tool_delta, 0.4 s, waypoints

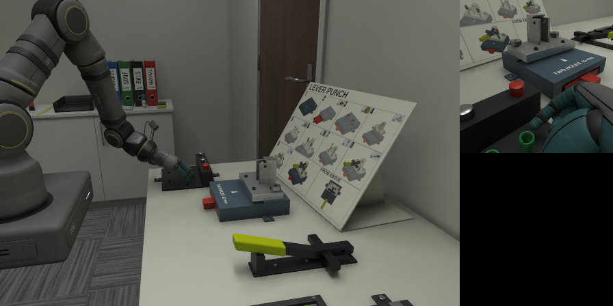R -126 355 913, 53 71 46, 66 0 -75, 19, tips 13 17 104, 13 61 105, 5 36 63. Base. Camera 385, 0 31 95, 100 1 0

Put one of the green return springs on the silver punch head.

R500500500500500500491t500506500i500494500m500500500 B500500500
